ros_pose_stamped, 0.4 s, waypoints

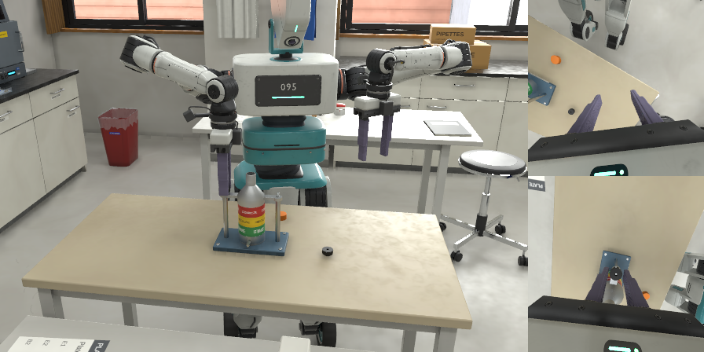R 459 -202 161, 0 0 -100, -99 16 0, 35. L 349 220 203, 0 0 -100, -42 91 0, 69. Base. Camera 1684 -201 693, -92 8 -38, 8 100 0
right_pose: {position: {x: 0.4590, y: -0.2023, z: 0.1614}, orientation: {x: 0.649, y: -0.761, z: 0.001, w: 0.002}}
right_gripper: {position: 0.0347}
left_pose: {position: {x: 0.3490, y: 0.2201, z: 0.2029}, orientation: {x: -0.214, y: 0.977, z: 0.001, w: 0.001}}
left_gripper: {position: 0.0689}
base: {forward: 0.0000, left: 0.0000, turn_left: 0.000}

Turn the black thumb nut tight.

right_pose: {position: {x: 0.4587, y: -0.2022, z: 0.1622}, orientation: {x: 0.898, y: -0.441, z: 0.001, w: 0.001}}
left_pose: {position: {x: 0.3493, y: 0.2199, z: 0.2032}, orientation: {x: -0.208, y: 0.978, z: -0.001, w: 0.001}}
